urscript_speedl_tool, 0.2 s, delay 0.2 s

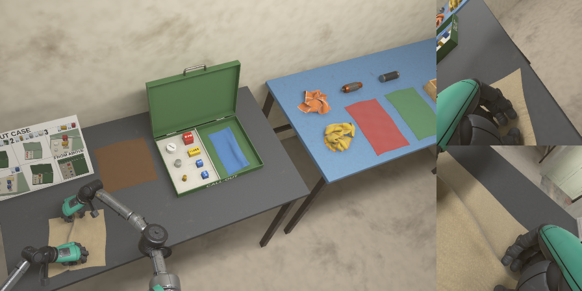R -426 1622 638, 0 100 0, -93 0 -37, 26, tips 15 26 124, 21 67 125, 4 67 126, -12 67 122, -28 69 110. L -385 1624 449, 6 100 3, -92 6 -38, 13, tips 17 -40 120, 21 -68 125, 4 -68 124, -12 -66 121, -28 -68 110. Base. Camera 1637, 10 83 54, 99 -12 0

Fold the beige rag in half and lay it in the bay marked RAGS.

speedl(in_tool([0.000, 0.000, 0.000, 0.00, 0.00, 0.00]), a=5) # right
rq_move(184) # right
set_thumb([0.000, 0.011, -0.001]) # right
set_index([0.000, 0.005, -0.002]) # right
set_middle([0.000, 0.000, 0.000]) # right
set_ring([0.000, 0.000, 0.000]) # right
set_little([0.000, 0.000, 0.000]) # right
speedl(in_tool([0.000, 0.000, 0.000, 0.00, 0.00, 0.00]), a=5) # left
rq_move(175) # left
set_thumb([0.000, 0.020, 0.003]) # left
set_index([0.000, 0.000, 0.000]) # left
set_middle([0.000, 0.000, 0.000]) # left
set_ring([0.000, 0.000, 0.000]) # left
set_little([0.000, 0.000, 0.000]) # left
set_base([0.000, 0.000, 0.00])
